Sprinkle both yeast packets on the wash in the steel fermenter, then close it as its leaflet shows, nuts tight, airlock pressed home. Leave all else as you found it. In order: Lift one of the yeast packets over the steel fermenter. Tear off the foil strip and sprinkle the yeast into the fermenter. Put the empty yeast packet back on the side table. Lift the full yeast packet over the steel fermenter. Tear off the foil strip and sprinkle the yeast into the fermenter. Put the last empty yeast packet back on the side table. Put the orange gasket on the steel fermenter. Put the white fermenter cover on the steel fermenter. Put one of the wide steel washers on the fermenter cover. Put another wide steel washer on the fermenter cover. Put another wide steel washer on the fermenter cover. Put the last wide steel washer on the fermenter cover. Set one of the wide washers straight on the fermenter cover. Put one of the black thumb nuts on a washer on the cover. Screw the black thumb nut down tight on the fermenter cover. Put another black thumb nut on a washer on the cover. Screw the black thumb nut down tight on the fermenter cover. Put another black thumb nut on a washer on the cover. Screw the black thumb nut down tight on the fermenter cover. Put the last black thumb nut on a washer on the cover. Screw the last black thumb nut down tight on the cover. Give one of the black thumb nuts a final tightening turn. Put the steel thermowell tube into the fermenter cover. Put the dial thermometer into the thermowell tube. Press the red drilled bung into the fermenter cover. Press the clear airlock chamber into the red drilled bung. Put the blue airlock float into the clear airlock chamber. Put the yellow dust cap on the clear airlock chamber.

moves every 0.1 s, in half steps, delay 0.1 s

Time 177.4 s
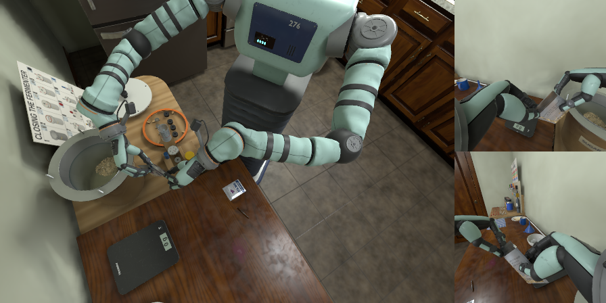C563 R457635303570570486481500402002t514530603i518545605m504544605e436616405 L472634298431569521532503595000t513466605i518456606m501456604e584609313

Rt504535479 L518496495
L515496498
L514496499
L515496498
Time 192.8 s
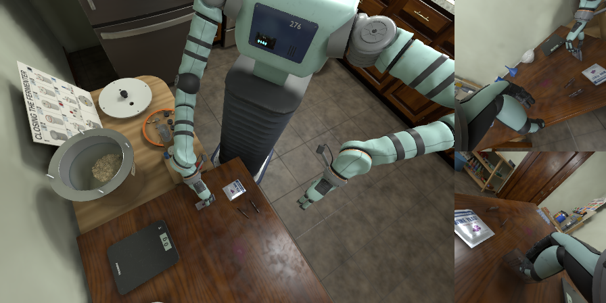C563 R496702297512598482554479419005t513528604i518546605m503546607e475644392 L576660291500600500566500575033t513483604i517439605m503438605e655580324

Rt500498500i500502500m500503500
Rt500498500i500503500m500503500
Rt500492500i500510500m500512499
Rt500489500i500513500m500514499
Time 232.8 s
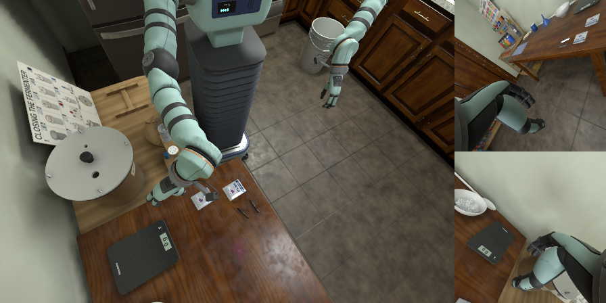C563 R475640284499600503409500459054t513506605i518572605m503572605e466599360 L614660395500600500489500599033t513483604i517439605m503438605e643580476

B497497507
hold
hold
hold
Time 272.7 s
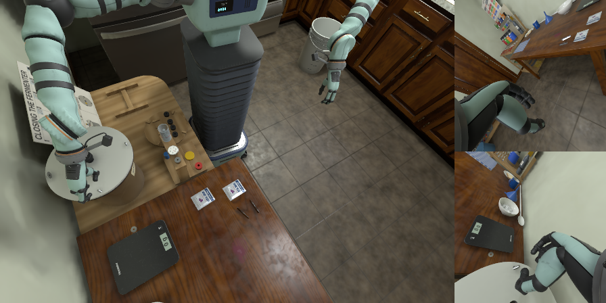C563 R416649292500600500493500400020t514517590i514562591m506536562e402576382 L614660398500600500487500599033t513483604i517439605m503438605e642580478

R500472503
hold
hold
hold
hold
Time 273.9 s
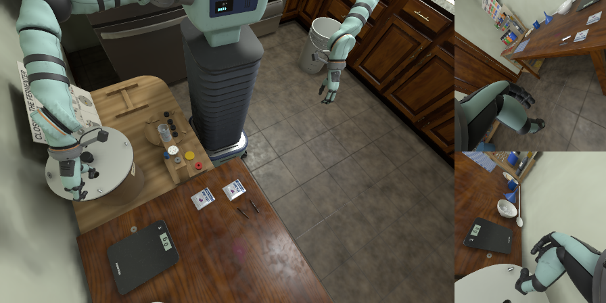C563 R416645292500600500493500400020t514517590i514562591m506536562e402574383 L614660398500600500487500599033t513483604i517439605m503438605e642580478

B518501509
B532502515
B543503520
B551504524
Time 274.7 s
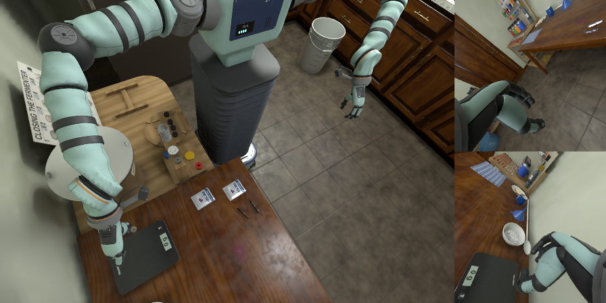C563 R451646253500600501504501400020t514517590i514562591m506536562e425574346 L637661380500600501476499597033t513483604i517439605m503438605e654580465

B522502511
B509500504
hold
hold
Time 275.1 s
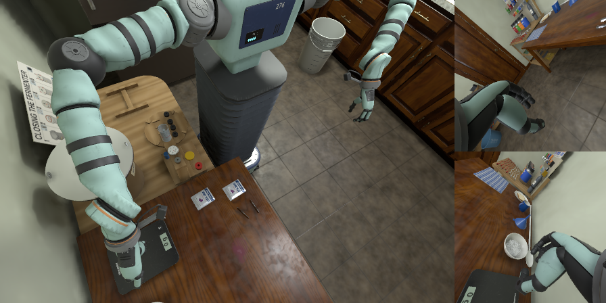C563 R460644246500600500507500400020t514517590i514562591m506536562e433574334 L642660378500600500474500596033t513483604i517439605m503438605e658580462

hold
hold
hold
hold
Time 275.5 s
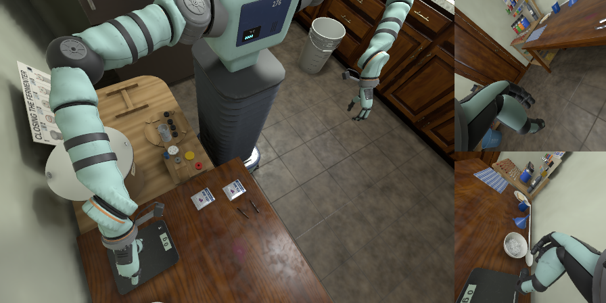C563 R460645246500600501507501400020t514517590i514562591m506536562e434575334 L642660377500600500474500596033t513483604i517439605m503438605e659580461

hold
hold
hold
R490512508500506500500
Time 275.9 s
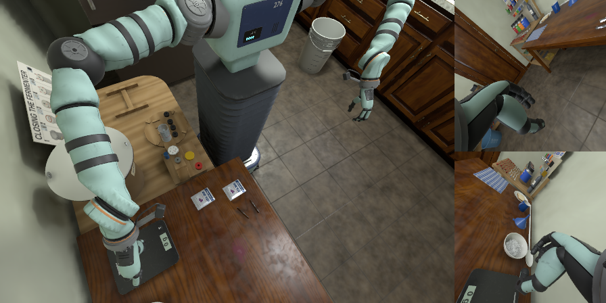C563 R460645246500600500507500400020t514517590i514562591m506536562e434574334 L642660377500600500474500596033t513483604i517439605m503438605e659580461

R484530509500512500500t500503500i500497500m500500499
R474548514500520500500t500502500i500499500m499500500
R464564522500526500500t500502500i500498500
R455576527500532500500t500500501i500501500m500500501
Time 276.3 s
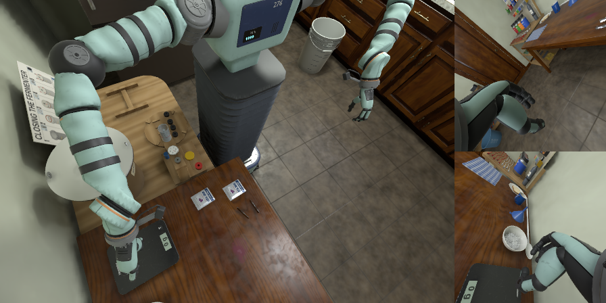C563 R455653248500600501495501400017t514519590i514560591m505536562e433576334 L642660377500600500474500596033t513483604i517439605m503438605e659580461

R451582528500536500500t500499500i500500501
R449588530499536501500t500499500i500501500
R451586528499536501500
R453580528500536500500
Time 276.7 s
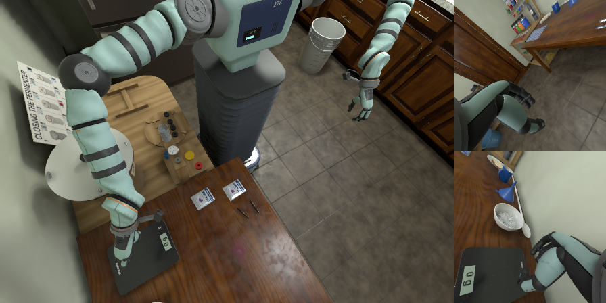C563 R443675255500600501466501406018t514518591i514561592m505536563e434586333 L642660377500600500474500596033t513483604i517439605m503438605e659580461

R458574529500536500500
R463566529499536501500i500499500
R466558529499538501500
R469552529499538501500
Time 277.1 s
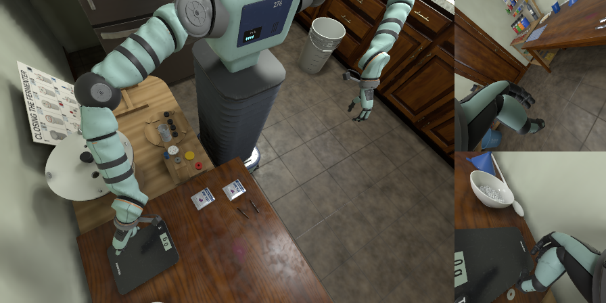C563 R435689260500600501444501417018t514518591i514560591m505536563e435593332 L642660377500600500474500596033t513483604i517439605m503438605e659580461

R475544528499536501500e518534492
R479538527500536500500
R482534526500536500500
R484530526499532501500
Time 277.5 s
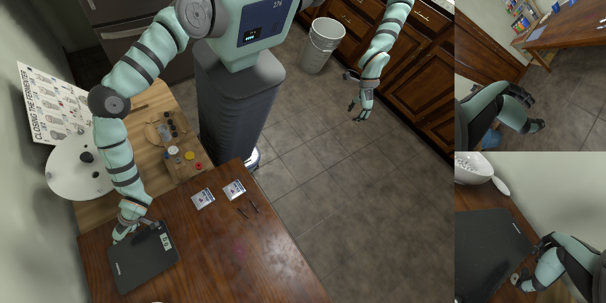C563 R429701266500600500421501438017t514518591i514560591m505536563e439603331 L642660377500600500474500596033t513483604i517439605m503438605e659580461

R486524522499528501500
R489516515500520500500
R493510510500512500500
R496502507500506500500
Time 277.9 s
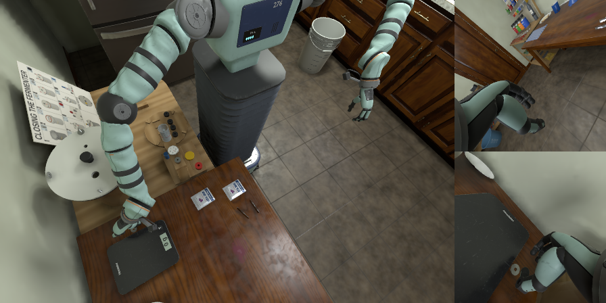C563 R427705269500600500412500452017t514518591i514560591m505536563e441607331 L642660377500600500474500596033t513483604i517439605m503438605e659580461

R499498504
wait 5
R500496500
hold
hold
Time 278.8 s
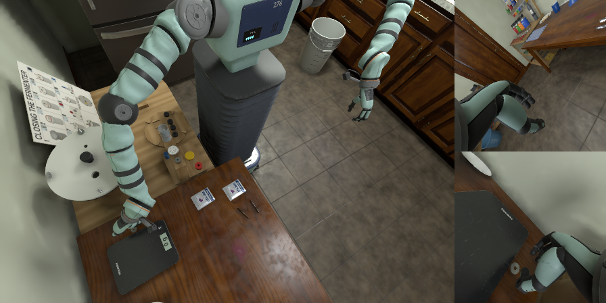C563 R427705269500600500412500452017t514518591i514560591m505536563e441607331 L642660377500600500474500596033t513483604i517439605m503438605e659580461

hold
R502514504
R502530504
R501534501
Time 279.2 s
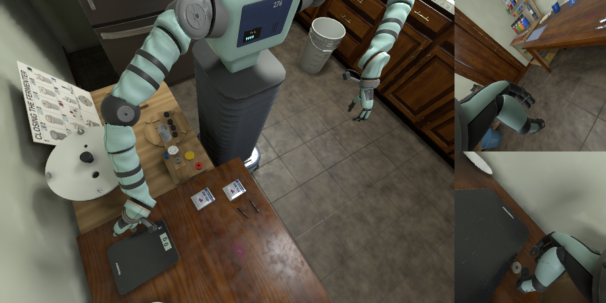C563 R427708270500600500412500452017t514518591i514560591m505536563e442608331 L642660377500600500474500596033t513483604i517439605m503438605e659580461

R501532501
R500530503
R500524503
R500512503
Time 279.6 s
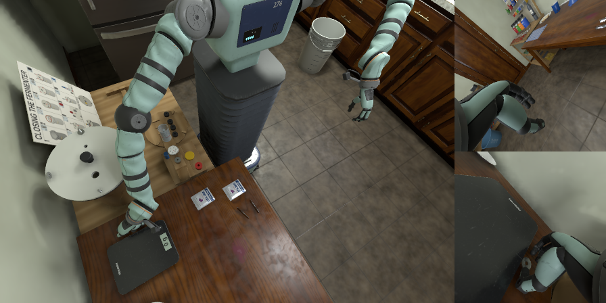C563 R427716270500600500412500452017t514518591i514560591m505536563e447617332 L642660377500600500474500596033t513483604i517439605m503438605e659580461

hold
Ri500501501
hold
Rt500503500i500498501
Rt501505500i501496501
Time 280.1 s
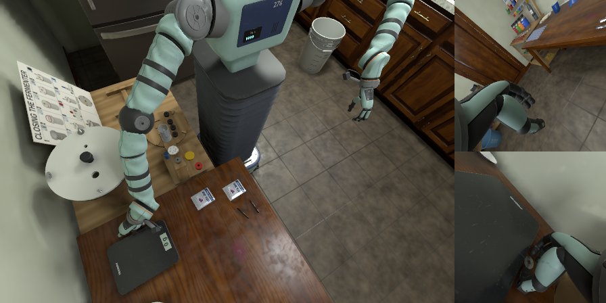C563 R427717270500600500412500452017t514518590i514560591m505536563e448619333 L642660378500600500474500596033t513483604i517439605m503438605e659580461

hold
Ri501495500
Rt500502500i500495500
Rt500502500i500495500
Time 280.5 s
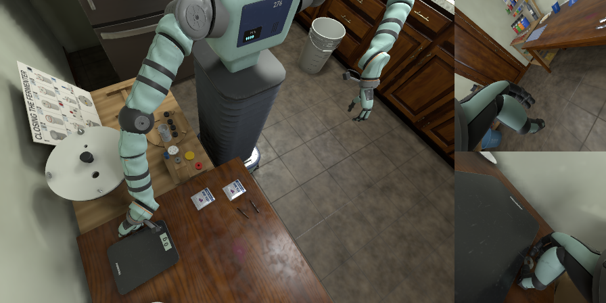C563 R427717270500600500412500452010t514523590i515554591m505536563e448619333 L642660377500600500474500596033t513483604i517439605m503438605e659580461

Rt500502500i500496501
Rt500499500i500500501
Rt500501499i500498499m500500499
Rt500503498i500497498m500500497
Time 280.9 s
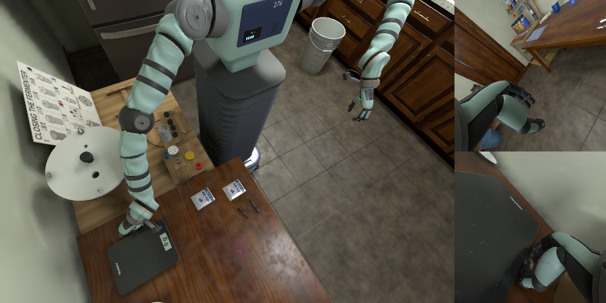C563 R427717270500600500412500452009t514523591i515552591m505536563e448619333 L642660377500600500474500596033t513483604i517439605m503438605e659580461

hold
R500492503i501496499m500500497
R500486503m500500497
R499482501
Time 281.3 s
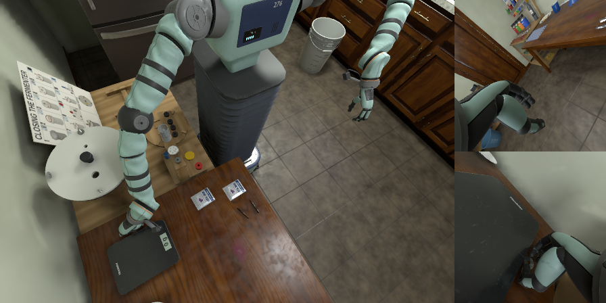C563 R427716270500600500412500452008t514524590i515553591m505536559e448618332 L642660377500600500474500596033t513483604i517439605m503438605e659580461

R499480501m500500497
R499476501
R500474503
R500472503m500501498
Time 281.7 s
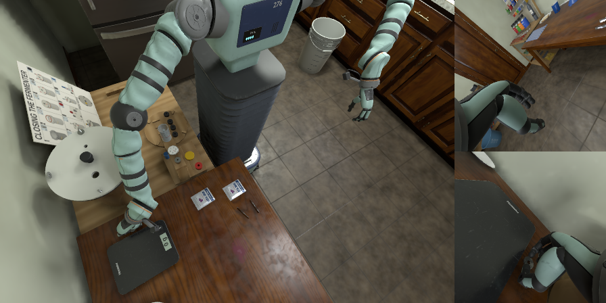C563 R427712270500600500412500452008t514524590i515553592m505537556e445614332 L642660377500600500474500596033t513483604i517439605m503438605e659580461

R501472501
R501482501
R499492501
hold
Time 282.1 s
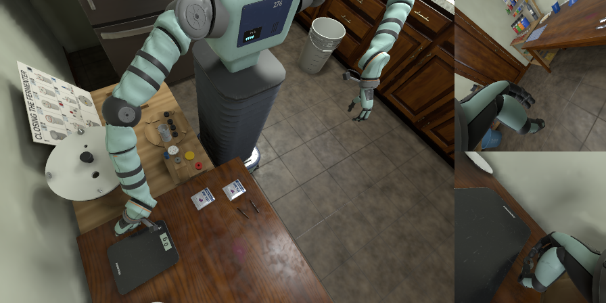C563 R427708270500600500412500452008t514524590i515553592m505538555e442610332 L642660377500600500474500596033t513483604i517439605m503438605e659580461

hold
R499482504500502500500e498486493
R497464503
R495442503
R493426505500502500500
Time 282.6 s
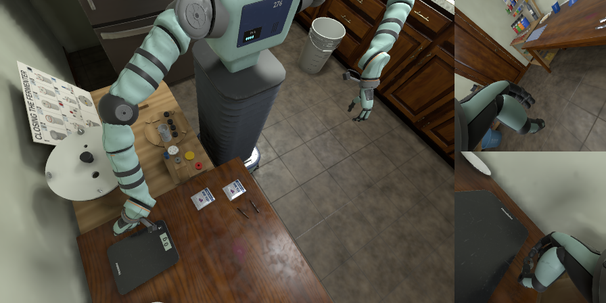C563 R427705270500600500412500453008t514524590i515553592m505538554e441606331 L642660377500600500474500596033t513483604i517439605m503438605e659580461

R490412505
R489402506503502500500
R490398508503502500500
R488398513500502500500
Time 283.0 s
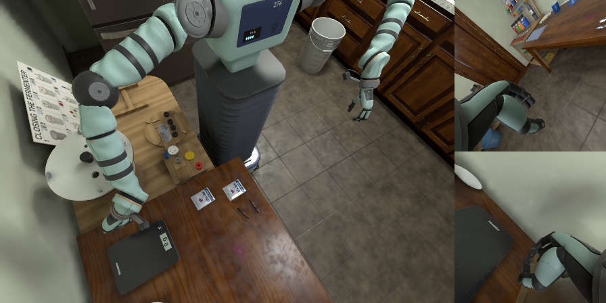C563 R425687270500600500411500454008t514524590i515553592m505538554e433591334 L642660377500600500474500596033t513483604i517439605m503438605e659580461

R484402526500502500500
R482408541
R477418555501502499500
R478426564
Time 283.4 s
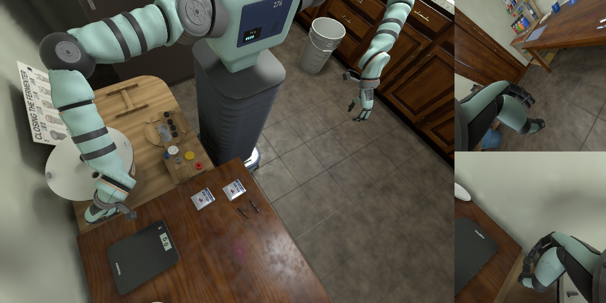C563 R421666276500600500411500455008t514524590i515553592m505538554e425575342 L642660377500600500474500596033t513483604i517439605m503438605e659580461

R479438562
R480450555
R485464540
R492476527
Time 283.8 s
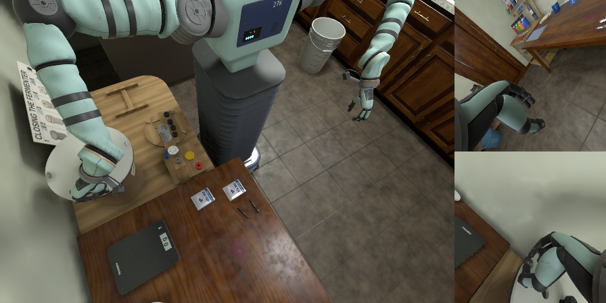C563 R417653288500600500410500456008t514524590i515553592m505538554e419563355 L642660378500600500474500596033t513483604i517439605m503438605e659580461

R495488514
R497494506
hold
hold
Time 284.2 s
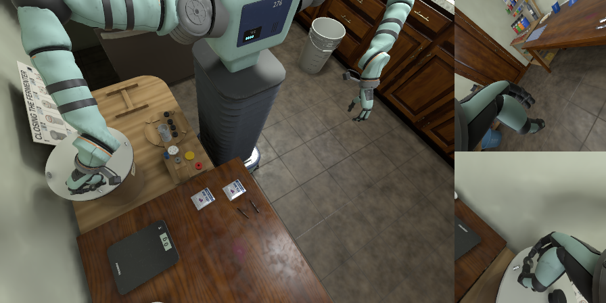C563 R416650292500600500410500456008t514524590i515553592m505538554e418560358 L642660377500600500474500596033t513483604i517439605m503438605e659580461

hold
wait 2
R500506503494500500500
R500514503490500502500
R500520503490500502500
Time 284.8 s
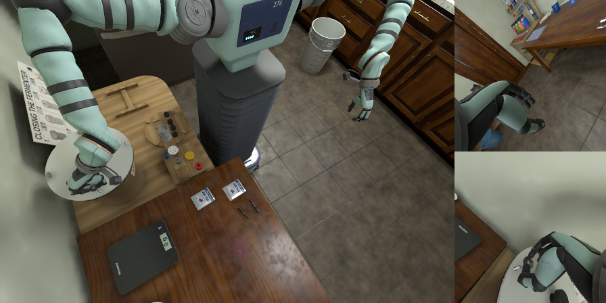C563 R416651292500600498410499456008t514524590i515553592m505538554e418560358 L642660377500600500474500596033t513483604i517439605m503438605e659580461

R499520501489500501500
R500518503
R499516504
R499510504
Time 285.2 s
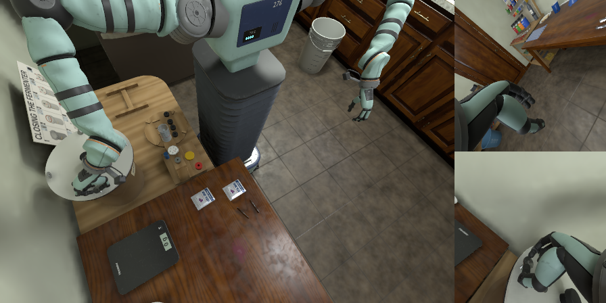C563 R416657292499600492410496456008t514524590i515553592m505538554e418562356 L642660377500600500474500596033t513483604i517439605m503438605e659580461

R500506503
R501502501t501502499i501495497
hold
hold
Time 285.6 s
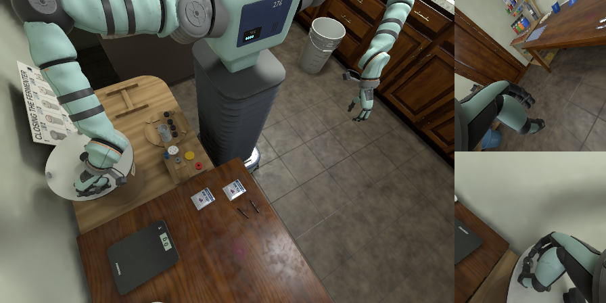C563 R416658292499600492410496456008t514524590i515553592m505538554e418563355 L642660377500600500474500596033t513483604i517439605m503438605e659580461

R500502503
R501506501
R501508501
R500508503
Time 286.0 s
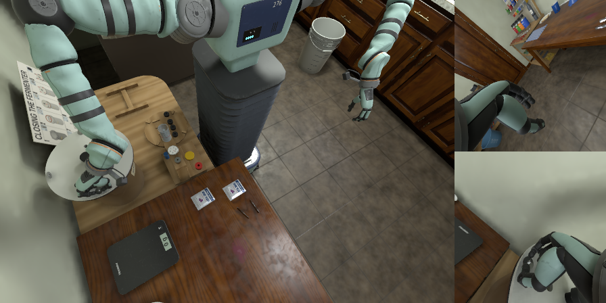C563 R416659292500600492410496456008t515524591i516552591m505538554e419564355 L642660377500600500474500596033t513483604i517439605m503438605e659580461

hold
hold
hold
Rt500501499i500498499
R500494503t499500500i500499500
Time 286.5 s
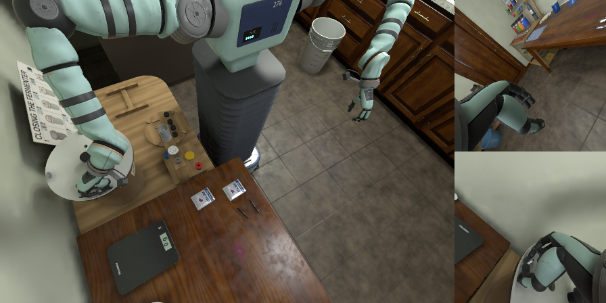C563 R415661292499600492410496456008t515524591i516552591m505538554e419564354 L642660377500600500474500596033t513483604i517439605m503438605e659580461

Rt500499500i500501500
R500490503t500498500i500502500
R500480503t500497500i500503500
R500468503t499494500i499507500m500499502
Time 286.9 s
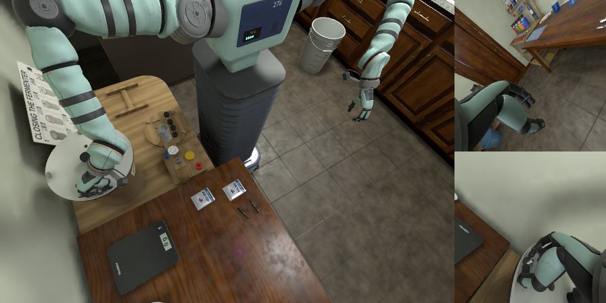C563 R416660292499600492410496456010t515523591i516553591m505538554e419564355 L642660377500600500474500596033t513483604i517439605m503438605e659580461

R500464503i499507500m500499505
R500468503i499506500m500500505
Ri499503500m500500505
R500492500
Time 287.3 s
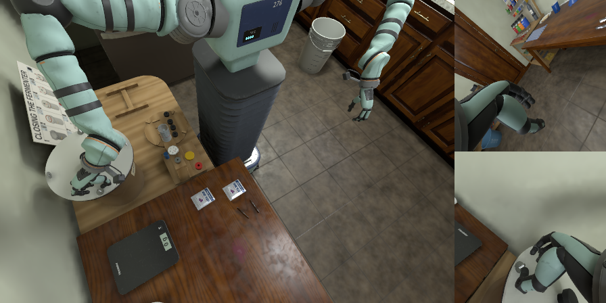C563 R416654292499600492410496456018t514517591i515561591m505537559e418561358 L642660377500600500474500596033t513483604i517439605m503438605e659580461

Rm500500502
Rm500500501
R500496503m500500501
R499490504500496500500
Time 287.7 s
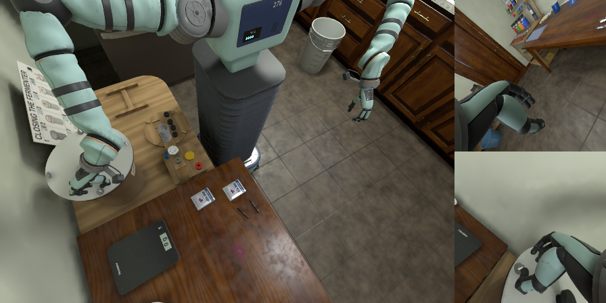C563 R416653292499600492410496456019t514517591i514562591m505537562e418561358 L642660377500600500474500596033t513483604i517439605m503438605e659580461

R499480504500488500500
R499470504500482500500
R500464506500476500500e492482533
R502458504500470500500
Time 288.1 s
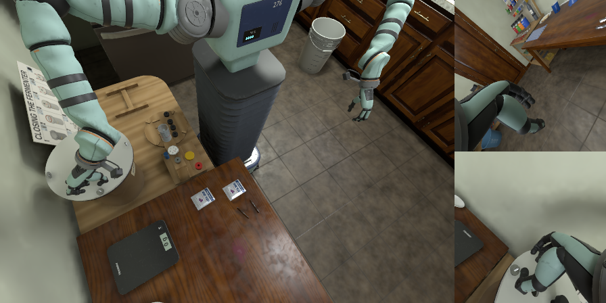C563 R416648292500600492417496445019t514517591i514562591m505537562e417557363 L642660377500600500474500596033t513483604i517439605m503438605e659580461

R500454503500468500500
R499456504500470500500
R499462504499474499500
R499476501499480499500
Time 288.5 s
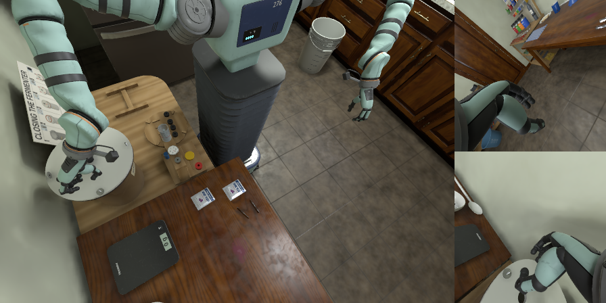C563 R416639292502600492431496427019t514517591i514562591m505537562e416552371 L642660377500600500474500596033t513483604i517439605m503438605e659580461

R500488497500488500500
hold
hold
hold
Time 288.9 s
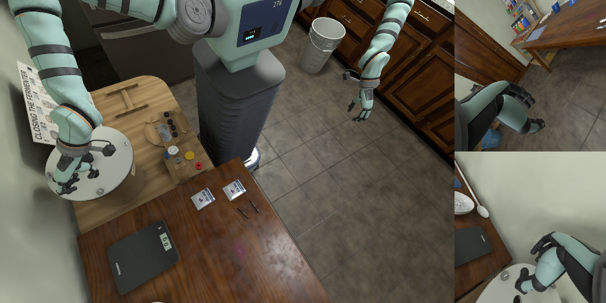C563 R416638292502600493436496424019t514517591i514562591m505537562e416551372 L642660377500600500474500596033t513483604i517439605m503438605e659580461

hold
B496500498
B486499493
B471498487
B457498480
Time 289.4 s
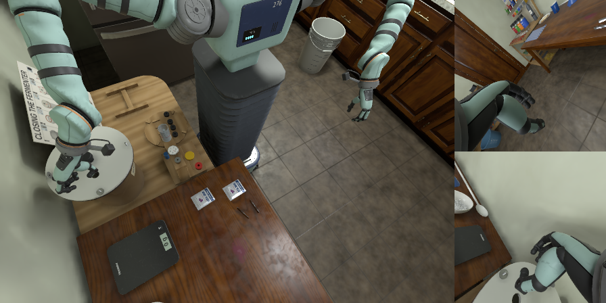C563 R412638295502600493434496425019t514517591i514562591m505537562e411551380 L640661378499600501475499597033t513483604i517439605m503438605e656580464

B448498476
R491494516499498499500 B444498474
B444497474
B449498476
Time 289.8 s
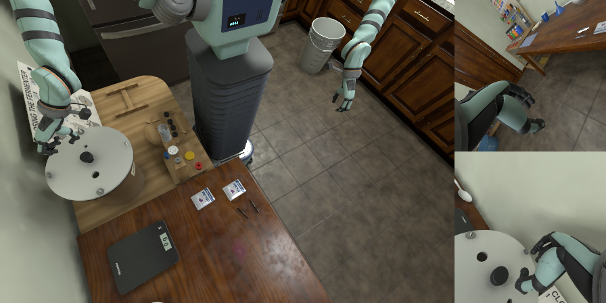C563 R389638327502600492429496429019t514517591i514562591m505537562e395551409 L622659392500600500482500598033t513483604i517439605m503438605e645580474

R508500488 B460498481
B473499487
B488499494
hold
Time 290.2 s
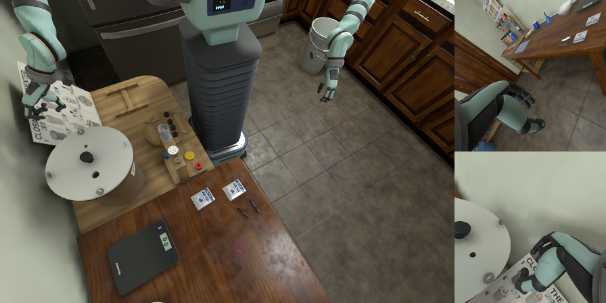C563 R376638346502600492426496433019t514517591i514562591m505537562e388552424 L612659400500600500487500599033t513483604i517439605m503438605e640580479

hold
hold
hold
hold
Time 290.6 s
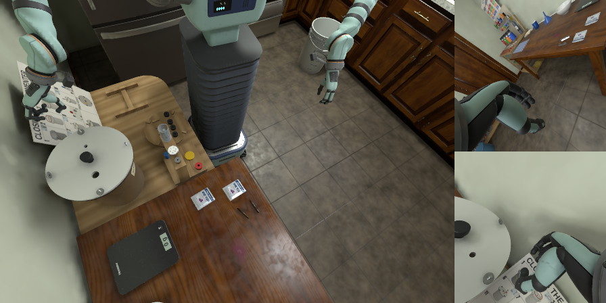C563 R376638344501600493426496433019t514517591i514562591m505537562e388551425 L612661398500600501487499599033t513483604i517439605m503438605e640580479

R511500518500494500500t500502500i500498500
R531506520500488500500
R549514523500482500500t500504499i500496499m500500498
R564518531501476501500t500501500i500499500m499500500
